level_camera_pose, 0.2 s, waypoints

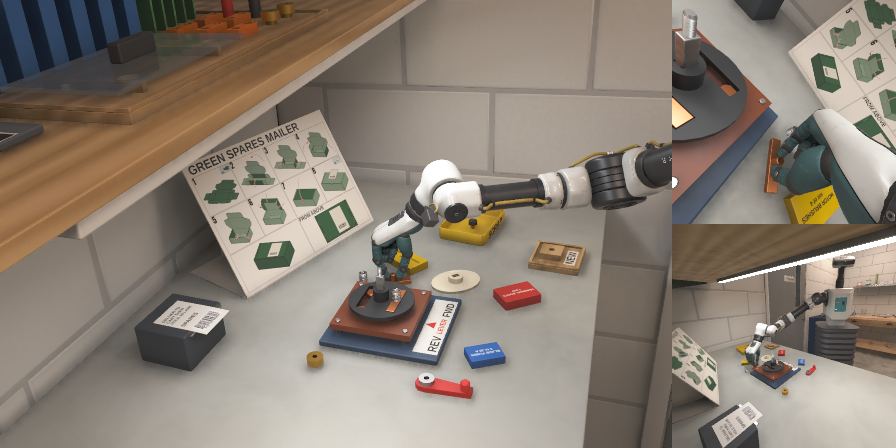R 58 733 1220, 0 100 0, -98 0 18, 3, tips 15 33 124, 16 58 126, 6 44 74, -10 40 66, -21 39 60. Base. Camera 1620, -4 45 89, 100 8 0
R515683555500600500402500518003t500500500i500500500m500500500r500500500l500500500 B500500500

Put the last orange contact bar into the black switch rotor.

R515683555500600500402500518000t501509497i502491496m500500497r500500497l501500497
